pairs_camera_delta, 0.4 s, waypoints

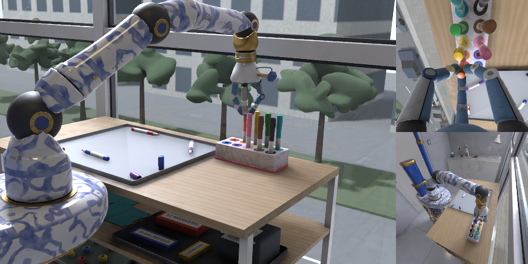R 143 -61 1402, 5 94 33, -95 14 -27, 11, tips 0 -13 146, 10 5 146, -14 7 146. Base. Camera 1222, 2 -97 -25

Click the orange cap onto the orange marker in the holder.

position x=+0 y=+1 z=+0 grip=-2 thumb thumb_x=+0 thumb_y=-1 thumb_z=+0 index index_x=+1 index_y=+0 index_z=+0 middle middle_x=-1 middle_y=+0 middle_z=+0
